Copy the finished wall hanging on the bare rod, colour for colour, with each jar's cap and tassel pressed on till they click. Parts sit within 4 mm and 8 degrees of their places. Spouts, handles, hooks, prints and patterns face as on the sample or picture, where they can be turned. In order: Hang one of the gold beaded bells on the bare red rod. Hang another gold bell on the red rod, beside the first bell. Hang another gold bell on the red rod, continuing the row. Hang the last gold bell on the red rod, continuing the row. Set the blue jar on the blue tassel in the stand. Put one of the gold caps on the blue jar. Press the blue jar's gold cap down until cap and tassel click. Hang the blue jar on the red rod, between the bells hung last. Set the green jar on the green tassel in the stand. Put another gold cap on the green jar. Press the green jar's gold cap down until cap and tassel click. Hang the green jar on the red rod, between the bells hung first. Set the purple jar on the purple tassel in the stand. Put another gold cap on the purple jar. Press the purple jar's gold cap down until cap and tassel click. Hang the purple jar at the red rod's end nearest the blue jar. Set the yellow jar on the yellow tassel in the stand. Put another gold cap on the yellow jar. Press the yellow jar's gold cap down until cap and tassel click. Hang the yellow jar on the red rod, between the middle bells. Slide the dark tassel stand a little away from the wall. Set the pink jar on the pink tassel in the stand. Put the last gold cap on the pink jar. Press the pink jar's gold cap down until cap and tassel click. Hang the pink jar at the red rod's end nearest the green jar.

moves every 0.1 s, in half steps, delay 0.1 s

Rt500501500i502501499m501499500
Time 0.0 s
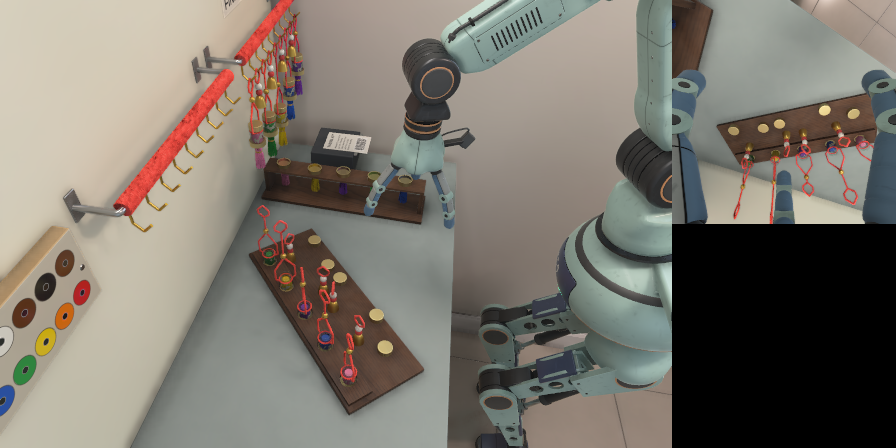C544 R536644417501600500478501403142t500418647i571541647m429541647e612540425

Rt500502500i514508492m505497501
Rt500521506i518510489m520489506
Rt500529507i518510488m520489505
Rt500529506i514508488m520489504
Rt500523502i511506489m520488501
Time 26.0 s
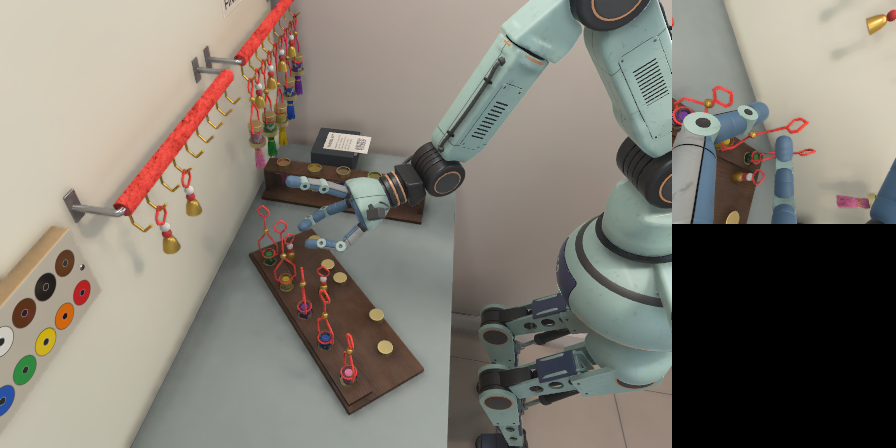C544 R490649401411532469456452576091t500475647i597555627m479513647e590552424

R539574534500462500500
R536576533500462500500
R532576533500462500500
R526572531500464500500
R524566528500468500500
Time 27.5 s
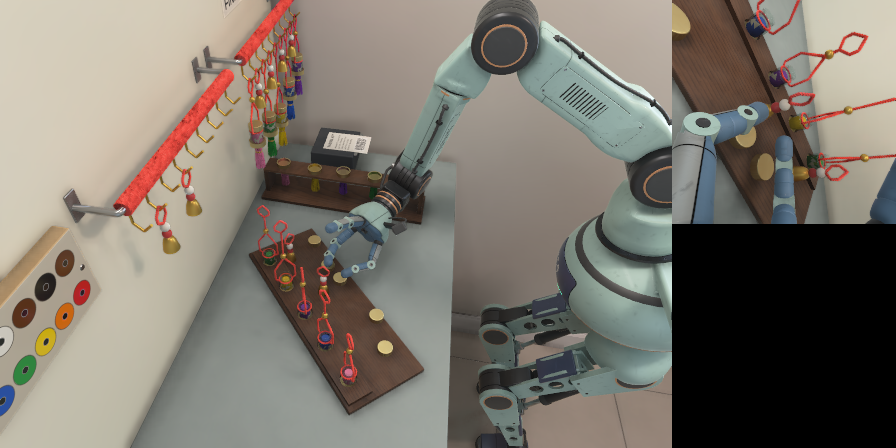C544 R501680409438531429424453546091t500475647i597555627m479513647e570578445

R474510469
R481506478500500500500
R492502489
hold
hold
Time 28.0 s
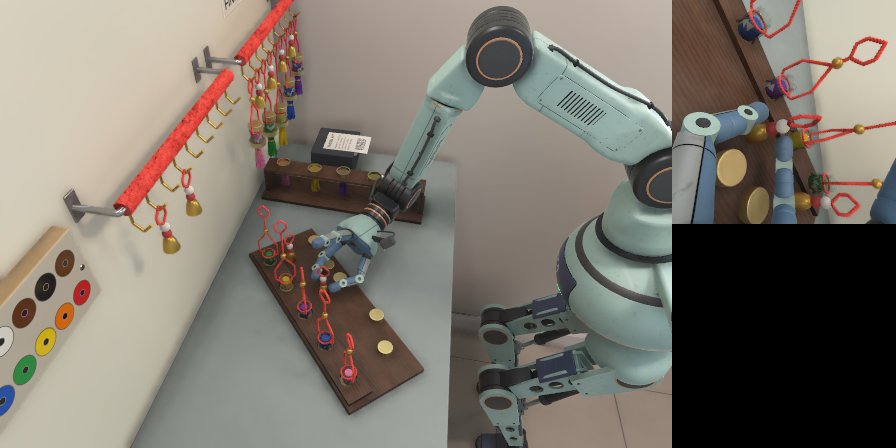C544 R496682403438531428424453545091t500475647i597555627m479513647e567581441

hold
Rt500503501m502498500
hold
Rt500503501m503499500
Rt500504500m503499500
Rt500505500
Rt500505499m502498500
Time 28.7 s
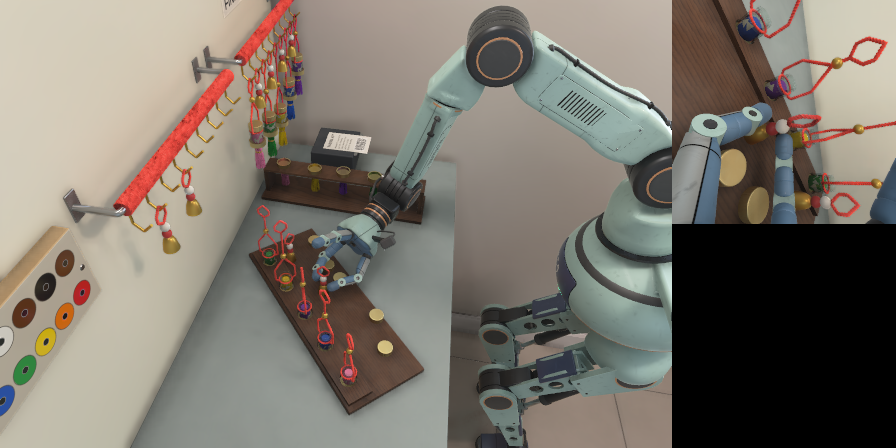C544 R496682403438531429424453545087t500479648i597555627m481511647e567581441

Rt500506499m502498500
Rt500504499m502498500
Rm503499500
Rm503499500
Rm503498500
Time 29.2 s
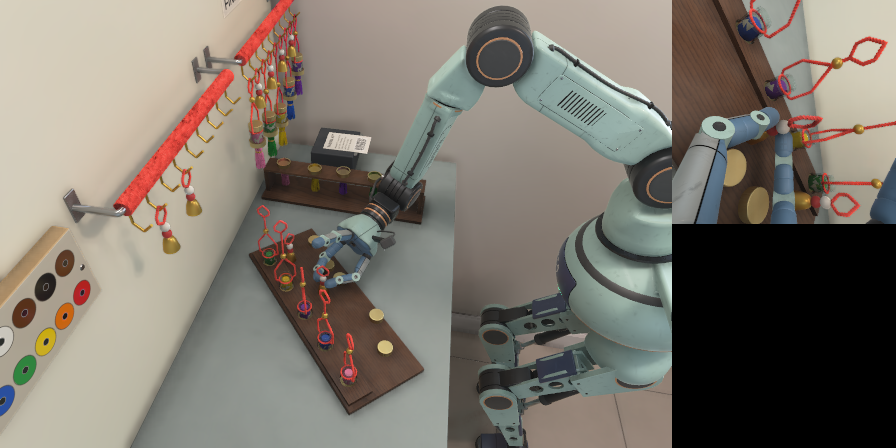C544 R496682403438531429424453545080t500486647i597555627m484509647e567581441

Rm503498499
hold
R498498501m504498499
R498486501t500501500
R500472500m504498499
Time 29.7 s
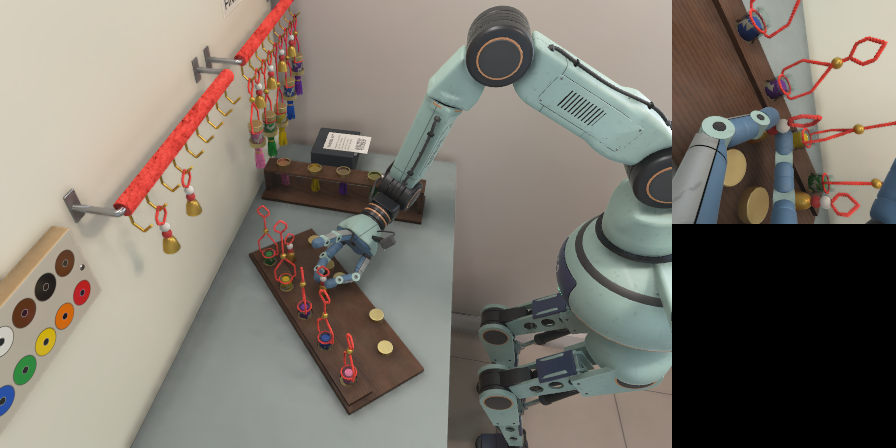C544 R496682403438531429424453545078t500486647i597555627m487508647e567581441

R500448500500506500500m504497498
R497426499500514500500t500502499
R492418498500524500500m503496498
R489422497500532500500
R489426497500536500500
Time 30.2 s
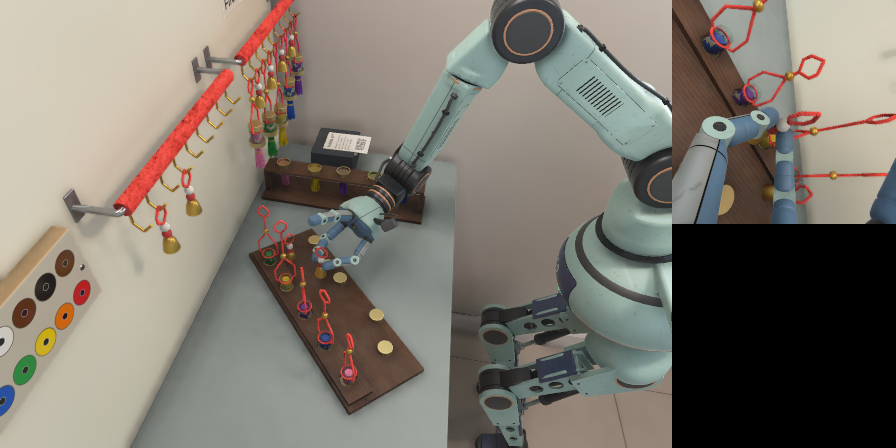C544 R495667403430532435429453553077t500486647i597555627m489507647e575568437

R489430497500536500500
R487430498500536500500
R486430496500536500500
R485432497501536502500
R480434497501538502500
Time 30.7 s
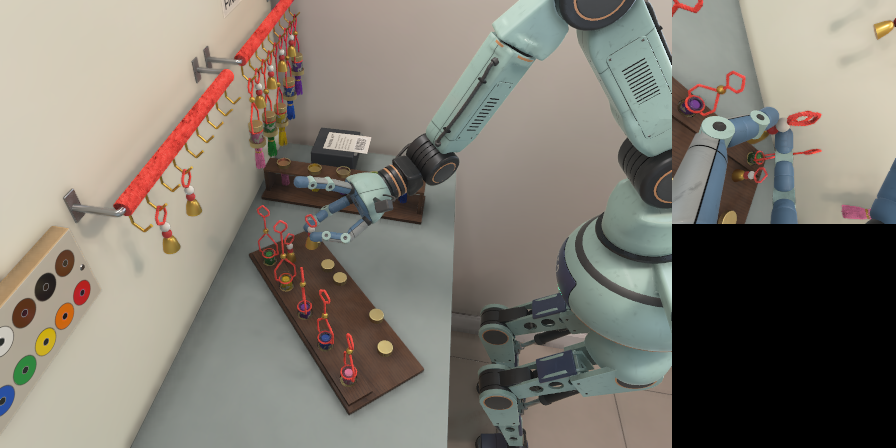C544 R491647403413532463451453573077t500486647i597555627m488507647e590552427

R477438496500538500500
R475440496500538500500
R473442496500538500500
R470446496500538500500
R466448496500538500500
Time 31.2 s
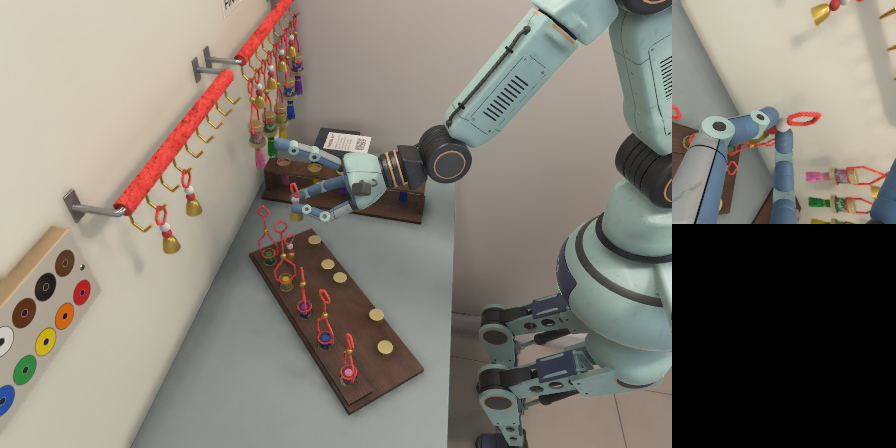C544 R484630403405532495479452585077t500486647i597555627m488507647e600545420

R463452495500538500500
R461456496500538500500
R459458495500538500500
R459458495500538500500
R459460495500536500500
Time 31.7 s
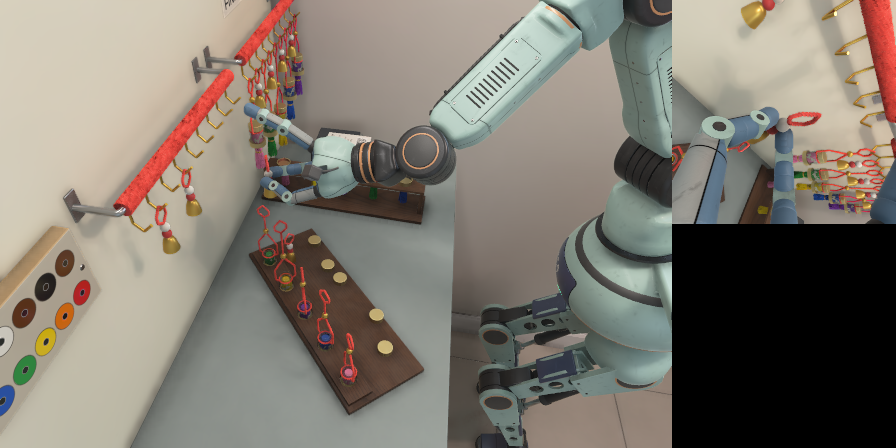C544 R474617403409531528510452587077t500486647i597555627m488507647e597548413

R459462495500536500500
R461466496501534502500
R470474496501524502500
R483484498500514500500
R493490499500508500500
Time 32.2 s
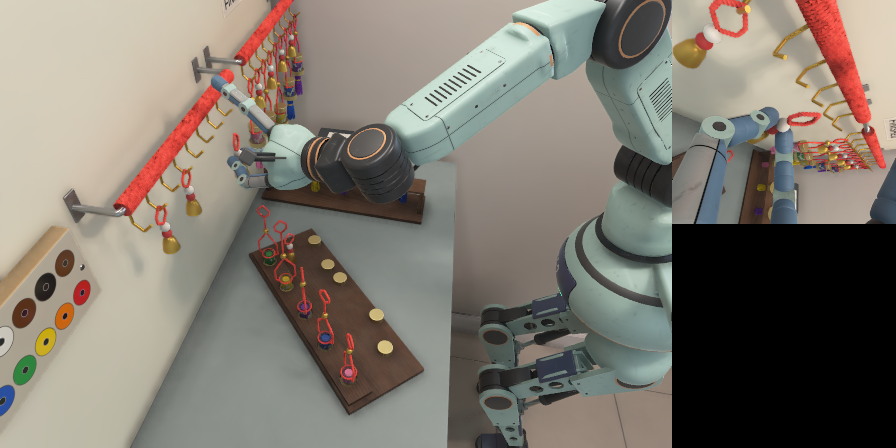C544 R463607402422531554536451580077t500486647i597555627m488507647e586557404

hold
R500500500501500502500
hold
hold
R487502505498500501500
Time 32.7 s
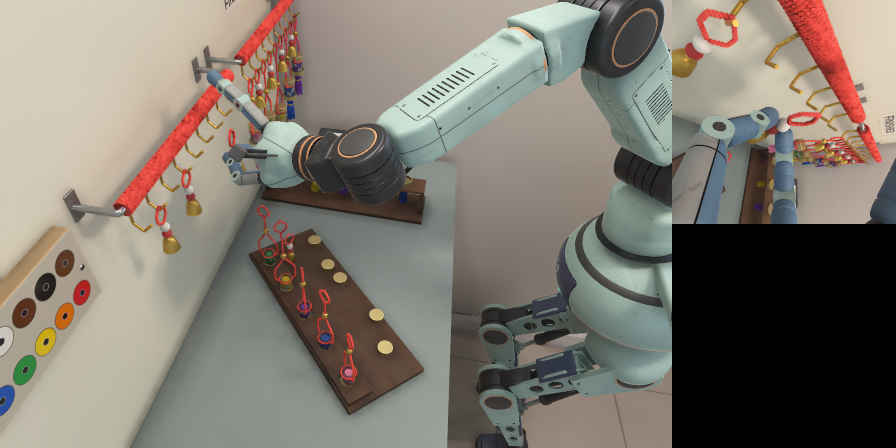C544 R463606402424531557539451578077t500486647i597555627m488507647e585559403

R471504509496500502500
R460508510495500503500
R458510511
R466514509497498504500
R478518505499498503500
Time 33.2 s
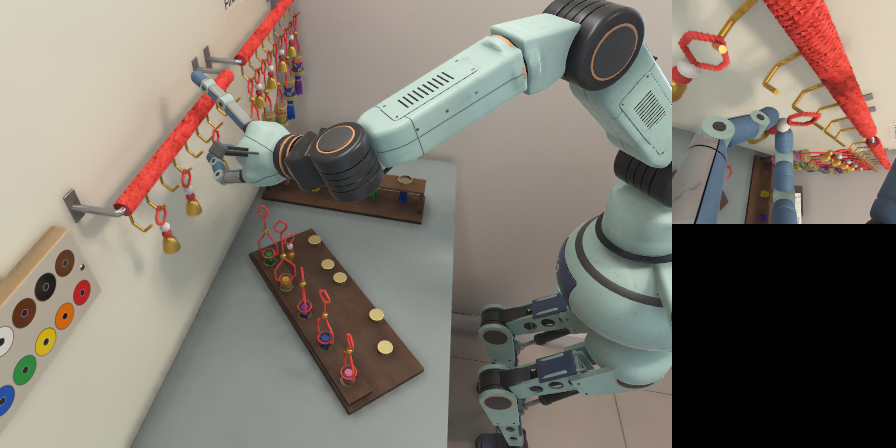C544 R455607404423532556540454580077t500486647i597555627m488507647e580564403

R489520504
R496520500
R500512500
hold
R500500500
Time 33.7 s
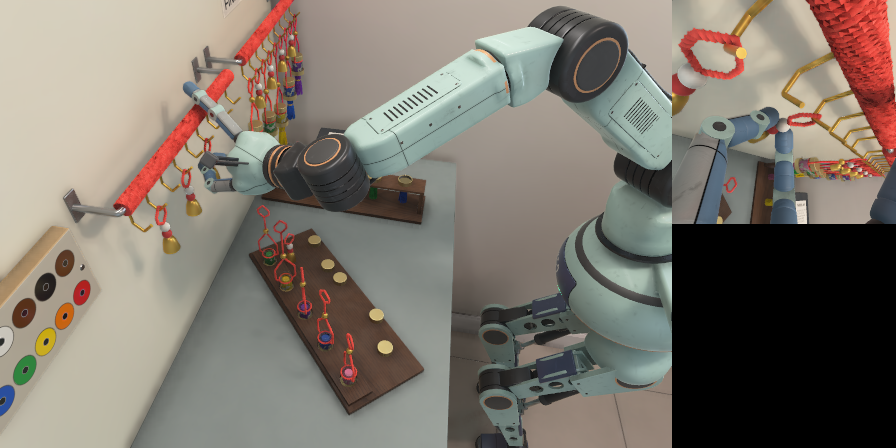C544 R452612405423531555539455580077t500486647i597555627m489507647e577567402

hold
Rt500497499m497501500
hold
Rt500497499
Rt500497499m498502500
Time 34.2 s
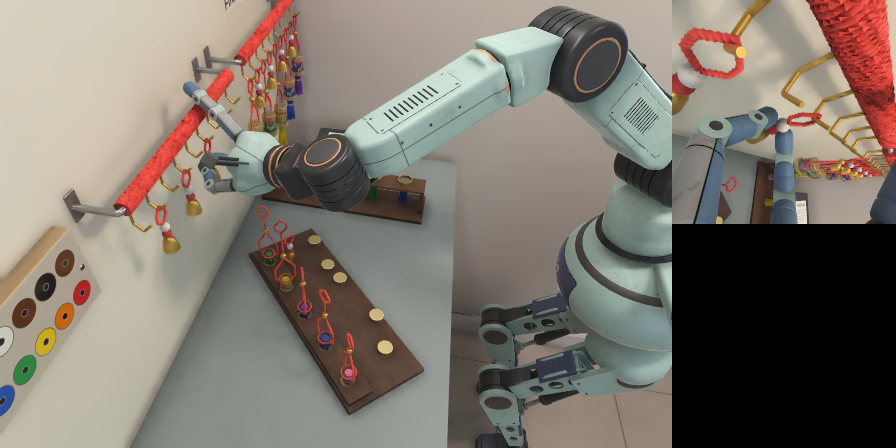C544 R452612405423531555539455580079t500484646i597555627m487507647e577567402

Rt500496500m498502500
Rt500494501m498502500
Rt500494501m497501499
Rm497501500
hold
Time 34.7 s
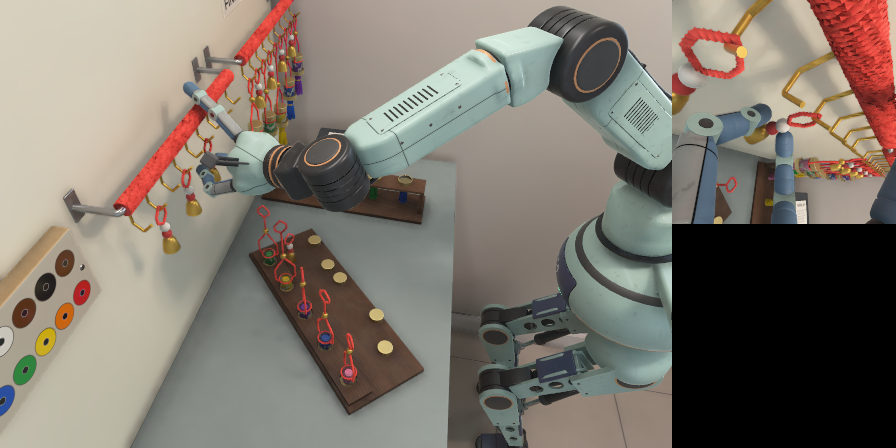C544 R452612405423531555539455580086t500477646i597555627m484510646e577567402

Rm496502500
hold
Rm497502500
hold
R502500499
R511500492
R524498482
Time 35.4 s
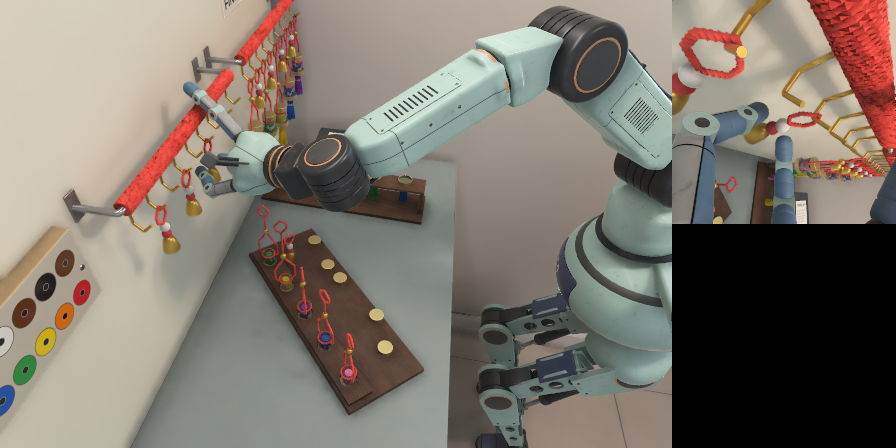C544 R452612405423531555539455580091t500475646i597555627m479512646e577567402

R542498477
R552504479499496498500
R553516496502490499500
R553532519502484499500
R555550538502480499500
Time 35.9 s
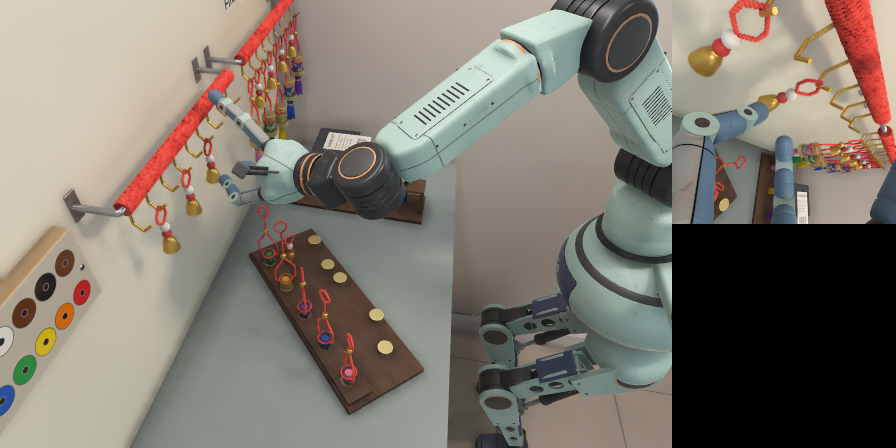C544 R463613401421531552536455581091t500475646i597555627m479512646e584559403

R559562550502476499500
R560574552501476497500
R555580547501478497500
R547586540503480496500
R542590536501482497500
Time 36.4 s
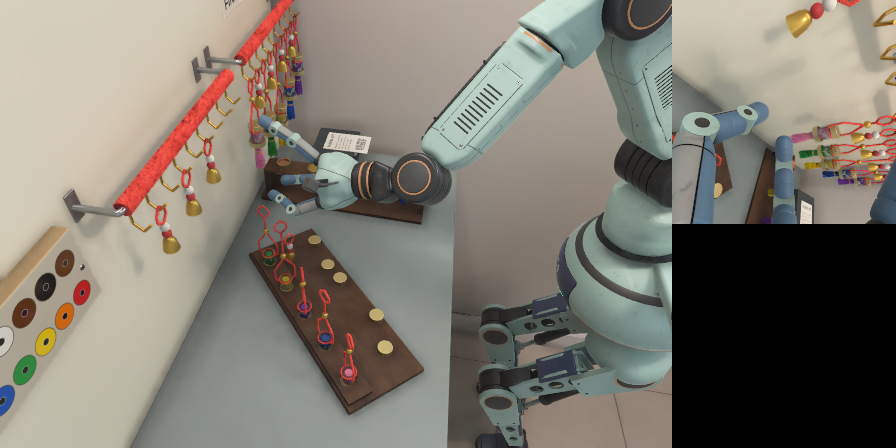C544 R478631412411531535518453587091t500475646i597555627m479512646e592551413

R537594530502484499500
R530598527502486499500
R523600522502490499500
R518600516500492500500
R513600511500494500500
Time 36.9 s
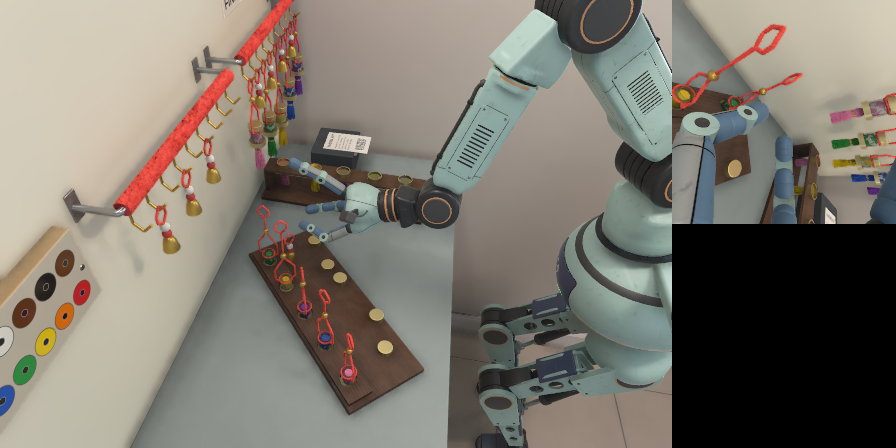C544 R488657420408532522505452587091t500475646i597555627m479512646e582558417

R509592509500496500500
R508570507
R505542504
R503518501
hold
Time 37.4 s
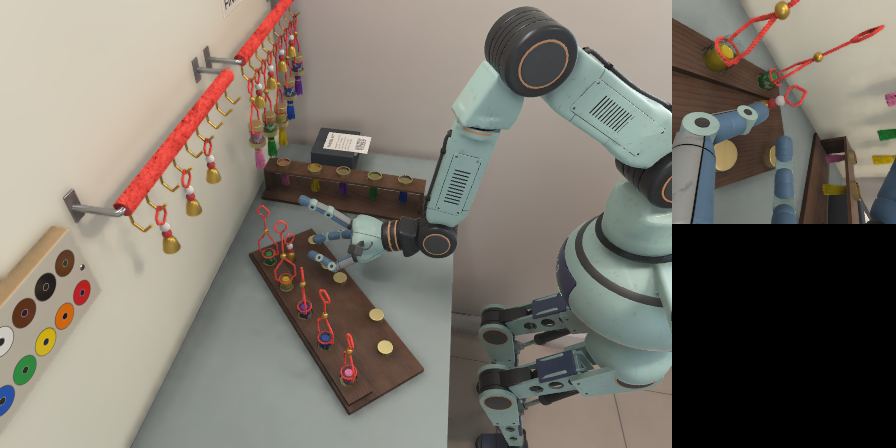C544 R491678422407531519502452588091t500475646i597555627m479512646e569574417

R500502500
hold
R498500501
R484504504500498500500
R467510507
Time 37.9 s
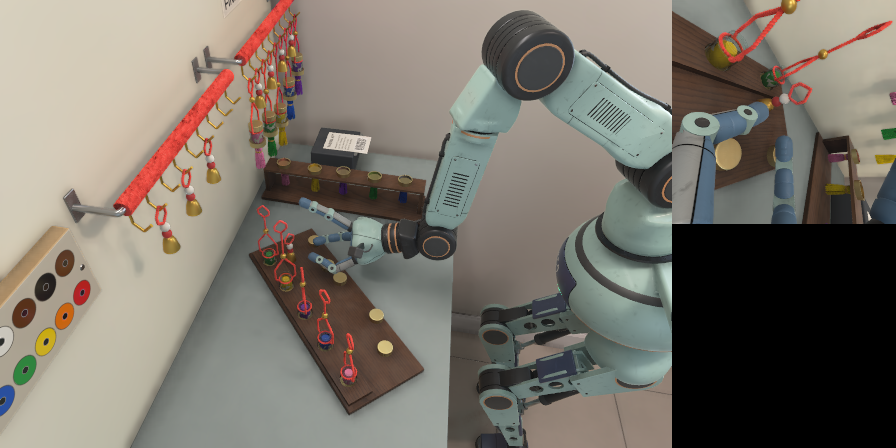C544 R491679422407532519502452588091t500475646i597555627m479512646e569574417

R456516508
R453514510
R459510509
R472506506
R486502503
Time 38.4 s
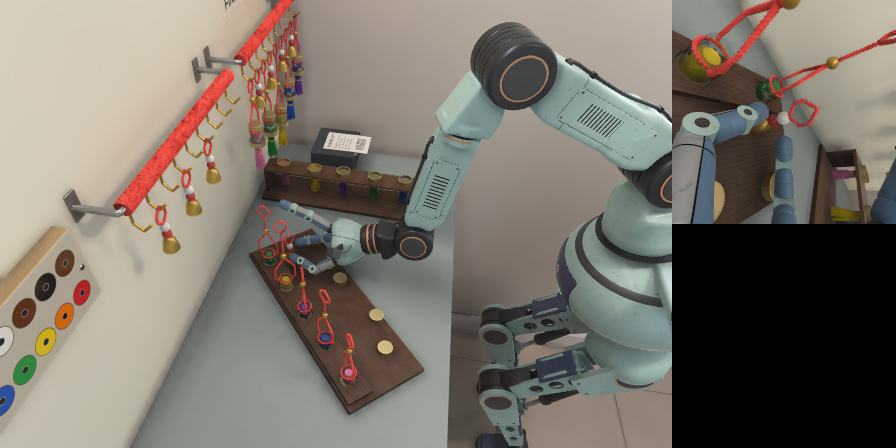C544 R480682424407531518501452588091t500475646i597555627m479512646e565580419

hold
hold
hold
Rt500503501m502499500
hold
Rt500503501
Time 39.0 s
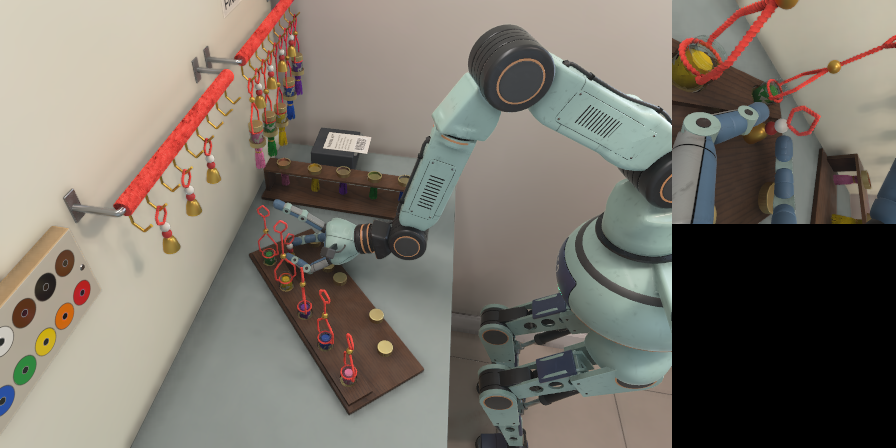C544 R478682425407532518501452588090t500477647i597555627m480512646e565580420

Rt500503501m503498501
Rt500504500
Rt500505499
Rt500506499m503499500
Rm503498500
Rm503498500
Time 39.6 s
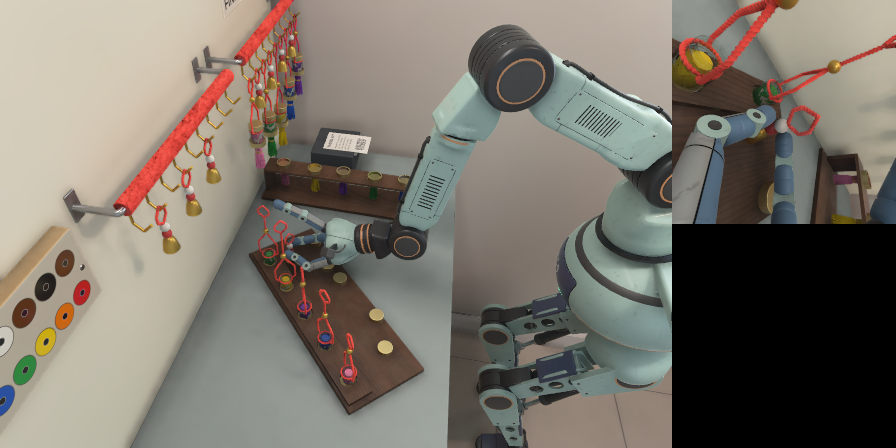C544 R478682425407532518501452588082t500483647i597555627m483510647e565580420

Rm503498500
Rm503498499
hold
Rt500501500m503498499
R500498500t500502499m504497498
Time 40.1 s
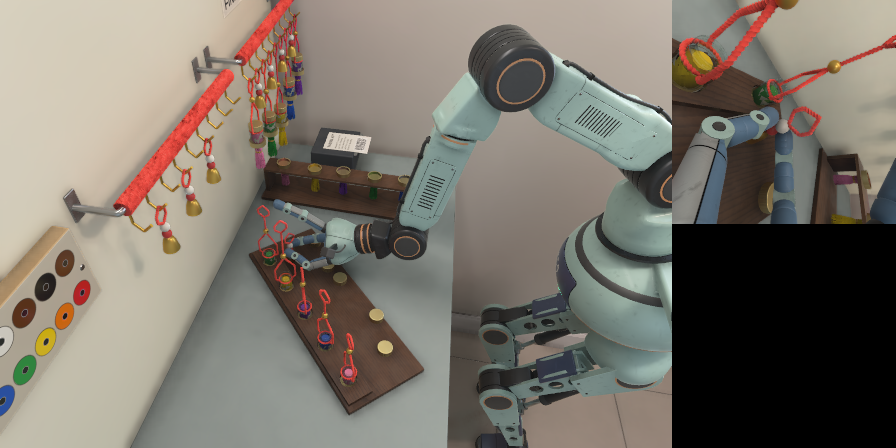C544 R478682425407532518501452588078t500486647i597555627m487508647e565580420

R500488500m505497498
R500470500t500503498
R500444500t500503499
R498418501500498500500
R497402499500496500500m503496498
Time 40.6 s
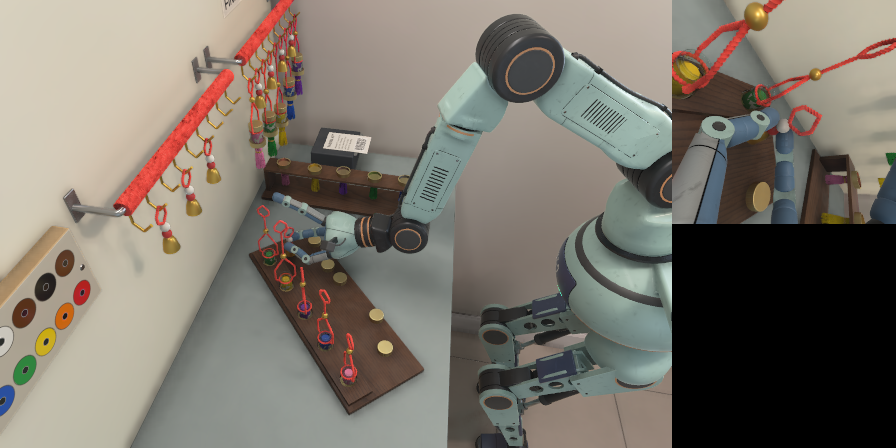C544 R478676425407531518501452588077t500486646i597555627m489508647e568575420

R497396499500494500500
R496394500500492500500
R494390501500488500500
R491392500500484500500
R486392499500480500500
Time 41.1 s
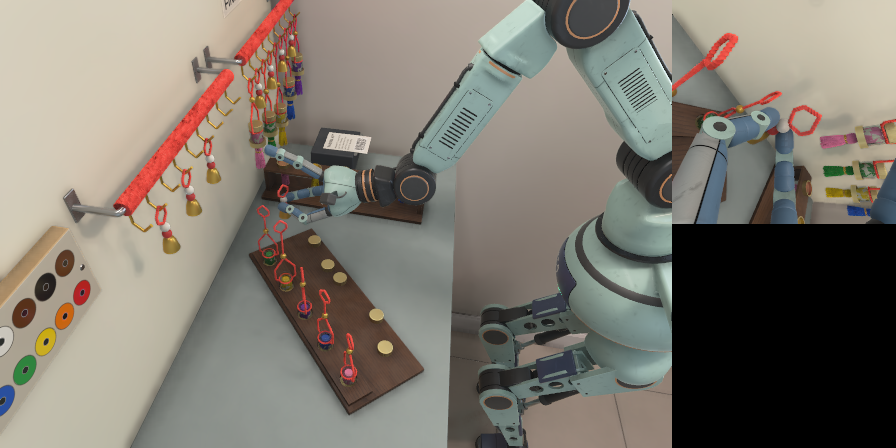C544 R477647424406532512495452588077t500487647i597555627m488507647e585556423

R481394499500472500500
R479396500500466500500
R479406500500464500500
R478420501500464500500
R477436499500464500500
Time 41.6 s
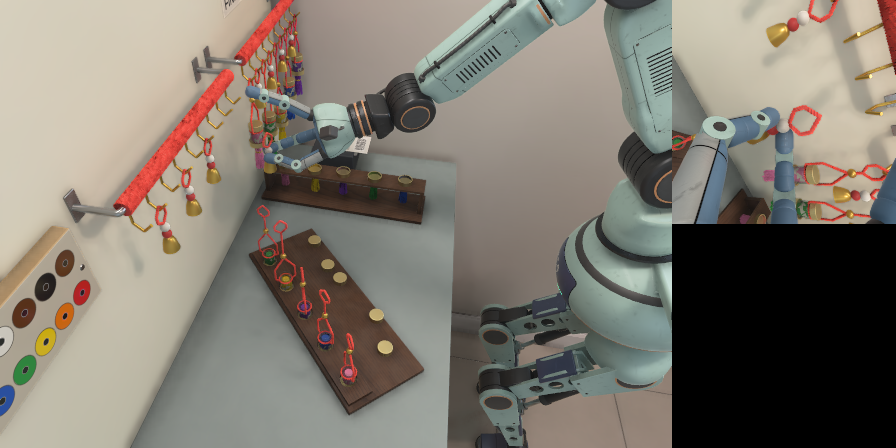C544 R472619423406531487472452583077t500487647i597555627m488507647e599546428

R479448500500464500500
R486468499499472498500
R492482498499482498500
R496492497500492500500
hold
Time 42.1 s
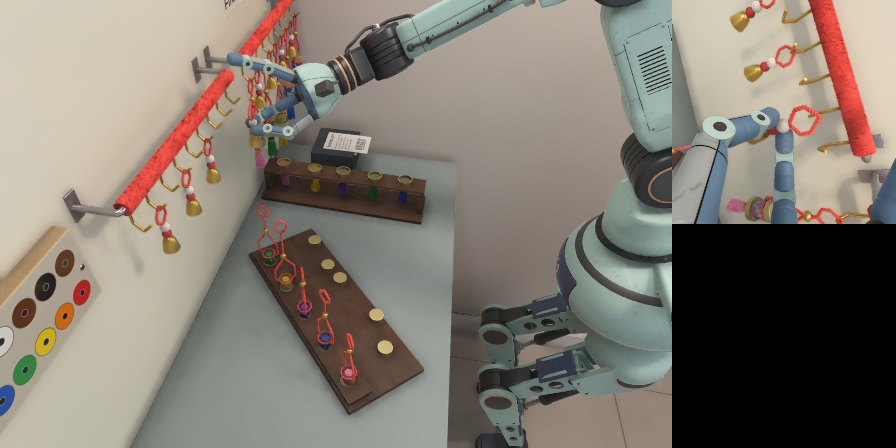C544 R467607423413532462451453573077t500487647i597555627m488507647e598547432

hold
hold
R488500502498500501500
R471502505497500499500
R458506507496500497500
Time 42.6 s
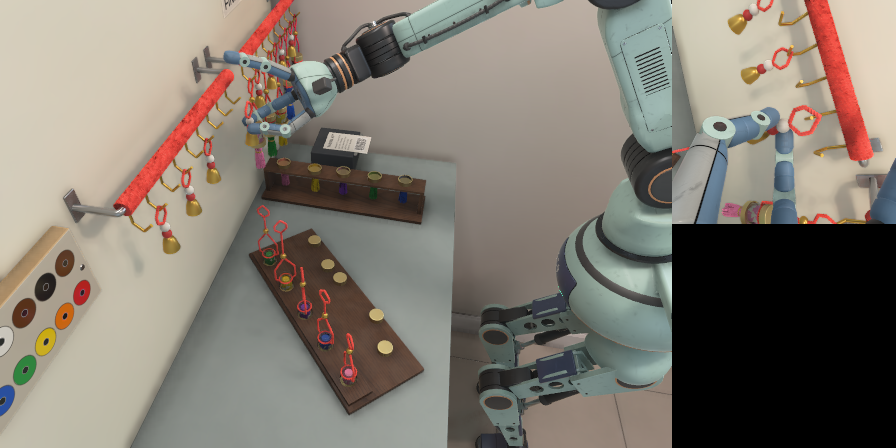C544 R465606423413532461450453573077t500487647i597555627m488507647e597548433

R456510508496500500500
R465516507
R478518505
R488520502
R496520500
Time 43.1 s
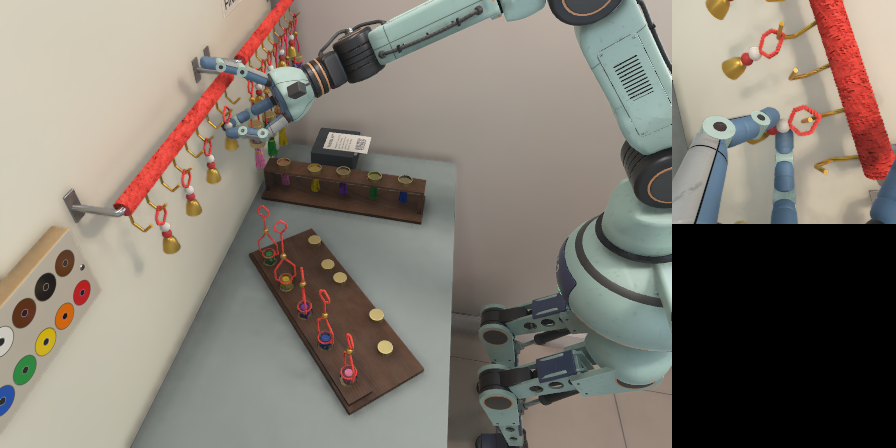C544 R456610425414531460450455574077t500487647i597555627m488507647e589554434

R500512500
hold
hold
hold
Rt500497499m497501500
hold
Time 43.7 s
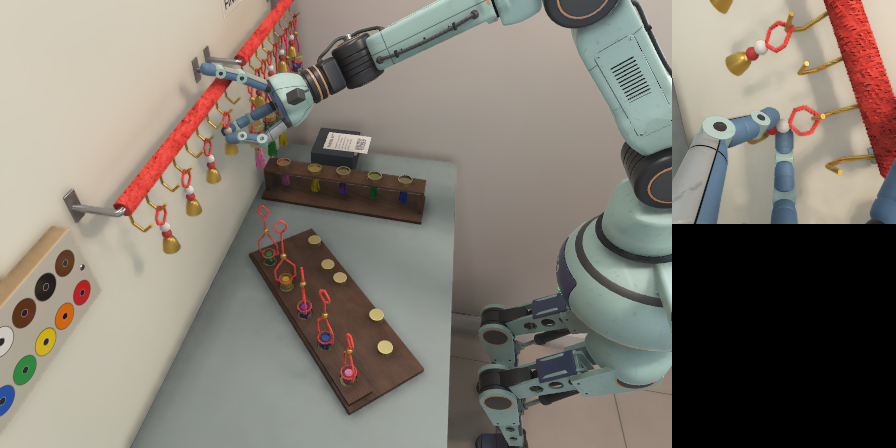C544 R456612425414531460450455574077t500486647i597555627m488507647e587555435

Rt500497499m498502500
Rt500497499m498502500
Rt500495500m498502500
Rt500494501m497501500
Rt500494501
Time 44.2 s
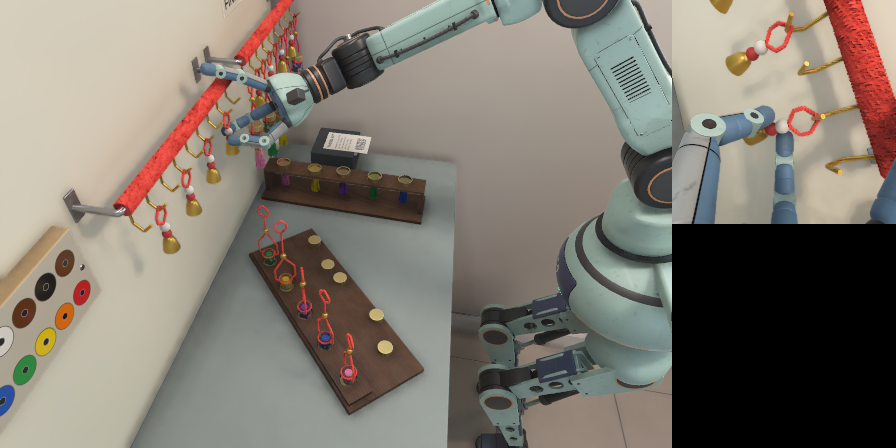C544 R456612425414531460450455574083t500480645i597555627m485510647e587555435

Rt500496501m497501499
hold
Rm497502500
Rm496502501
hold
R503500501
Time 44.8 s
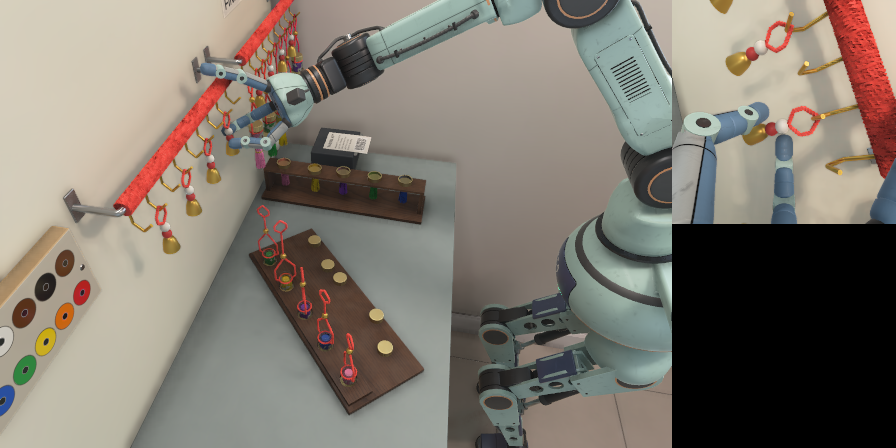C544 R456612425414531460450455574090t500476647i597555627m480512646e587555435

R515500506
R530500513
R556500524
R572500532
R563498527
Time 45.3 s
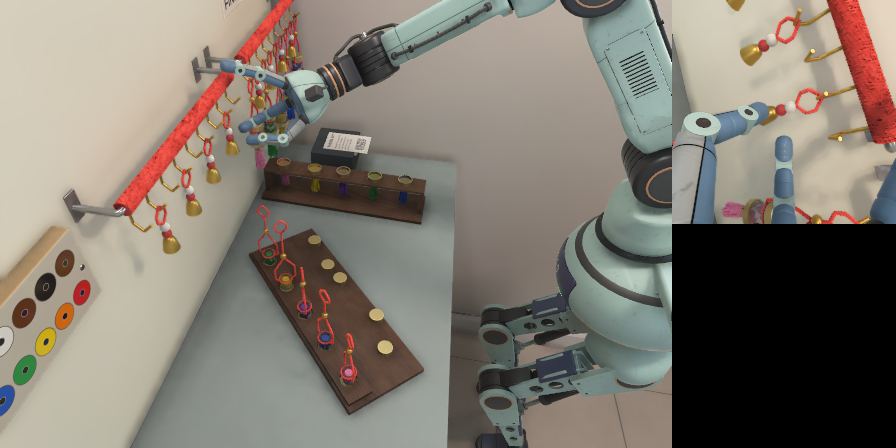C544 R465612429413531461450455574091t500476647i597555627m479512647e592551435

R542500518
R521500509
hold
R500500500
hold
Rt500489500i495498505m497502500
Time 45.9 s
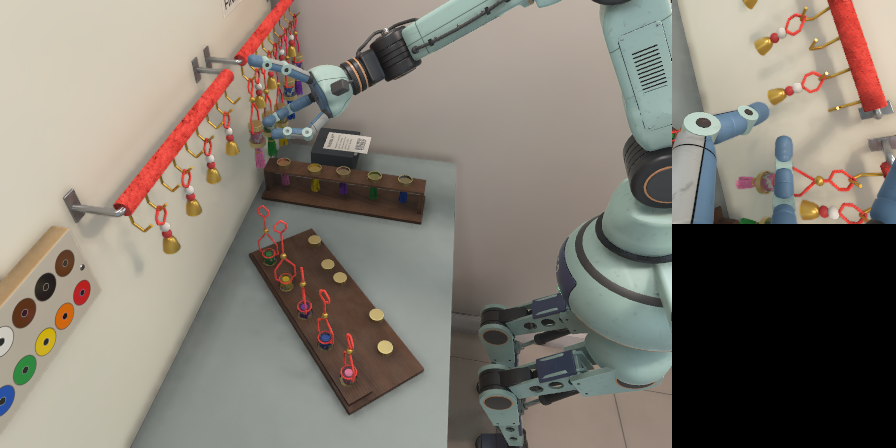C544 R473612432413531460450455574091t500476647i597555627m479512647e599547436

Ri485492513
Rt500491500i483491514
Ri482490513
Ri482489511
Ri481489509
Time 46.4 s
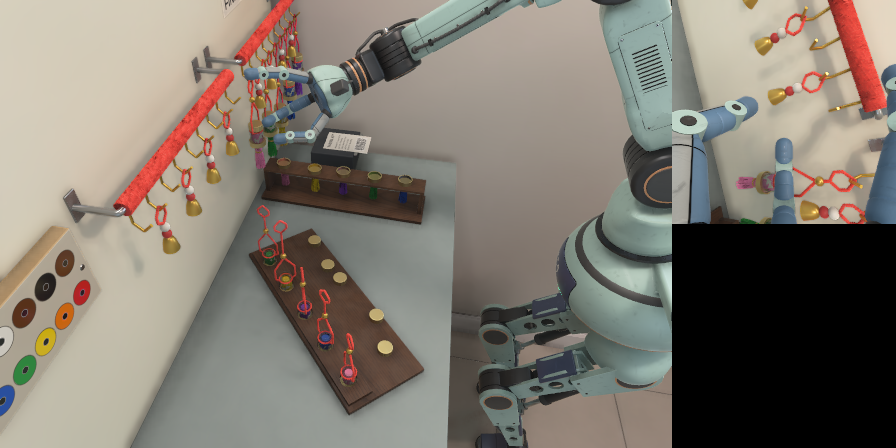C544 R473612432414531460450455574087t500465647i579546642m476514647e599547436

Ri481489508
Ri480489506
Ri480489504
Ri480488503
Ri480488501
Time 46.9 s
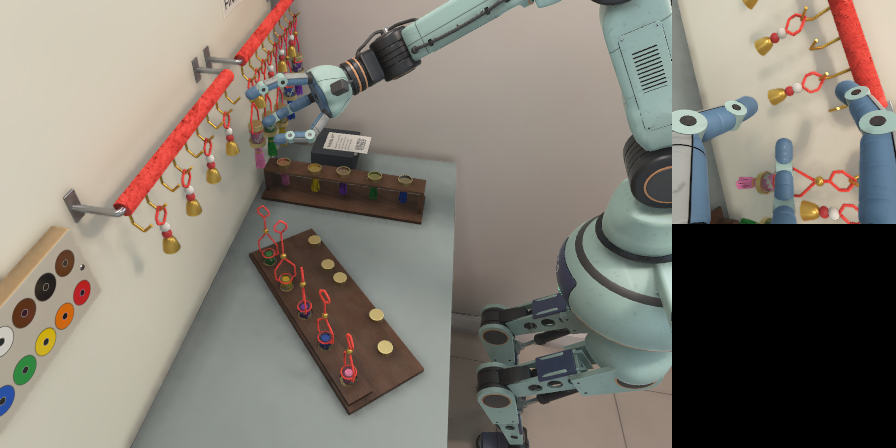C544 R473612432414531460450455574065t500464647i549529653m476514647e599547436

Ri480488499
Ri480489497
Ri481489496
Ri481489494 B499504500
Ri482489493 B497510500
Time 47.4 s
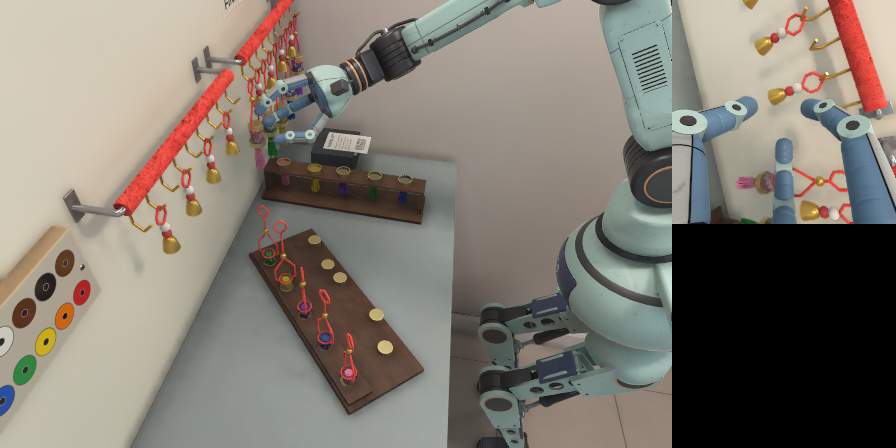C544 R473612432414531460450455574042t500464647i520512651m476514647e599547436

Ri482490491 B494517500
Ri483490490 B492524500
Ri484491488 B490529499
Ri485491487 B490531499
Ri488493488 B489532500
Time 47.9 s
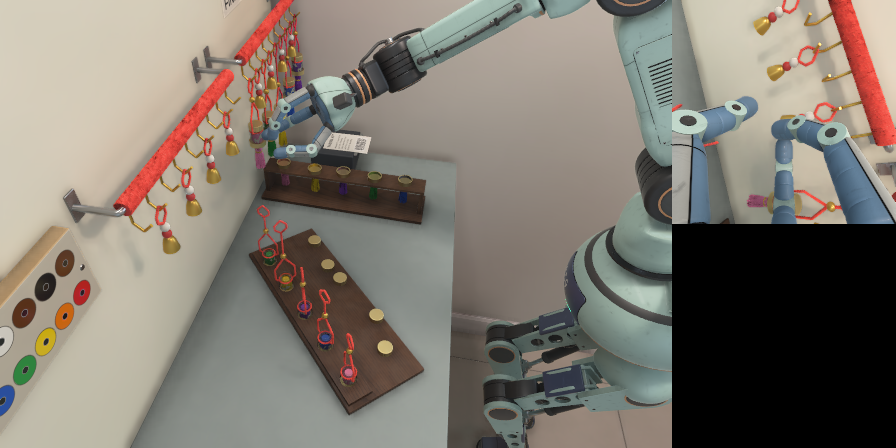C544 R474612420413531461450455574031t500464647i494497637m476514647e599547425

Ri492495490 B489532500
Ri495497492 B490530500
Ri497498493 B492527500
Ri498499493 B493522500
Ri498499493 B495515499
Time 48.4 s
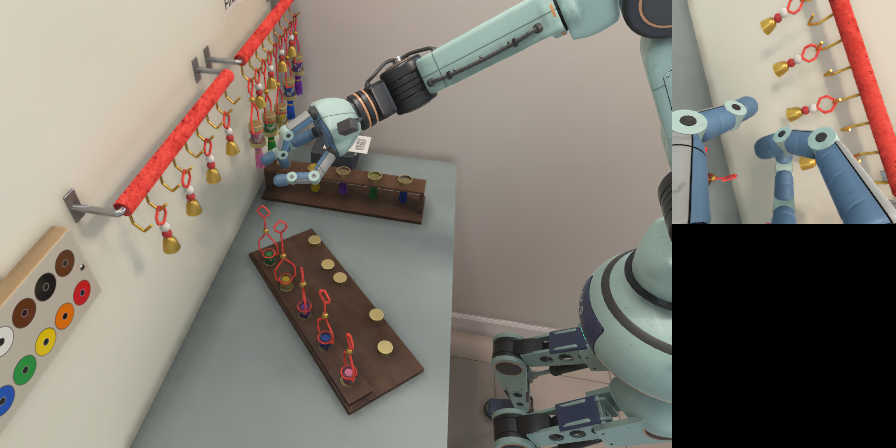C544 R476612402413531461450455574039t500464647i483490622m476514647e601547407

Ri499499493 B497508499
Ri499500493
Rt500501499i499500493
Rt500503498i499500493
Rt500504498i500500493
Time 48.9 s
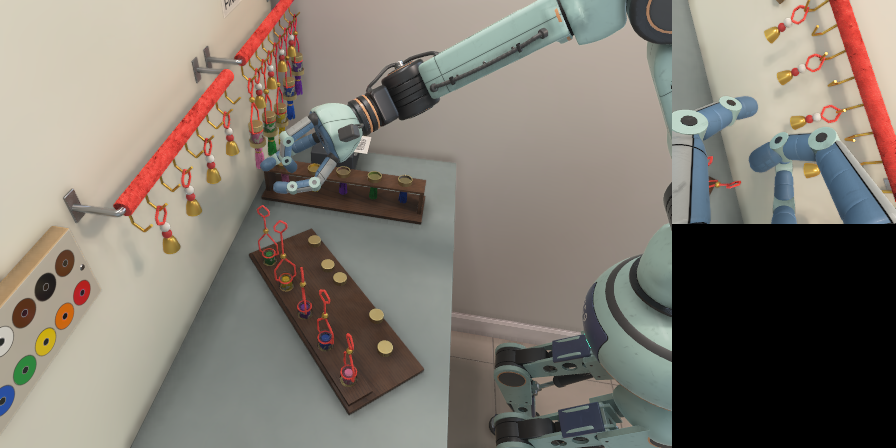C544 R476612400413531461450455574041t500465646i481489611m476514647e602547403

Rt500504498i500500493
Rt500504498i500500493
Rt500504497i501500493
Rt500503497i501500493
Ri501500494
